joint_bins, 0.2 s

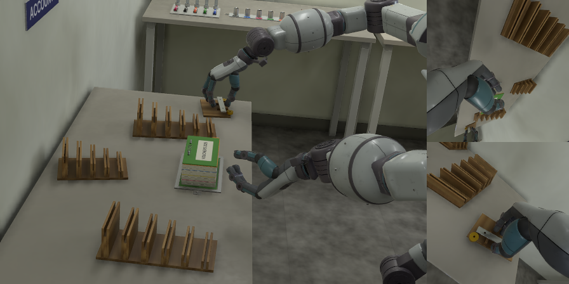R joints 92 81 -78 98 72 -39 15, 714 -549 31, 3 -3 -100, 99 16 2, 31, tips 21 32 153, 33 84 154, 9 84 154. L joints 126 68 -126 136 0 -37 -103, 655 164 150, 80 -59 12, -18 -5 98, 22, tips 21 -37 153, 30 -80 155, 6 -79 155. Torso joints 407. Base. Camera 710 1671 907, 1 -91 -42, -100 -5 8

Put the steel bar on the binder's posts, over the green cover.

128 128 128 128 128 128 128 50 128 130 128 128 126 128 128 126 128 128 128 128 128 128 128 128 48 128 128 128 128 128 128 128 128 128 128 128 128 128
